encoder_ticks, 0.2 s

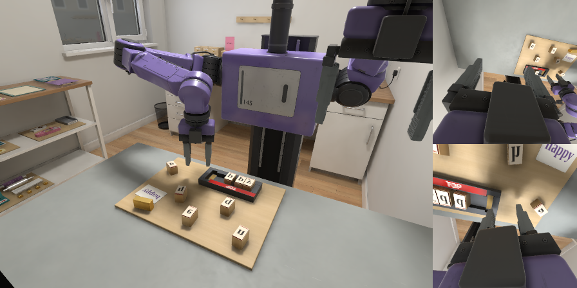R joints 109 44 74 125 -52 -96 83, 385 -108 71, 0 0 -100, 42 -91 0, 48. L joints 153 13 18 67 16 -110 46, 554 252 327, 0 0 -100, 0 -100 0, 94. Torso joints 651. Camera 889 216 436, -79 -41 -46, -47 88 1
3291,2546,2886,3469,1462,961,2987,48,3791,2200,2252,2808,2230,797,2573,94,651

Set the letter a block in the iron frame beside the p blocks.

3351,2641,2815,3501,1459,976,3241,48,3791,2200,2252,2808,2230,798,2573,94,651
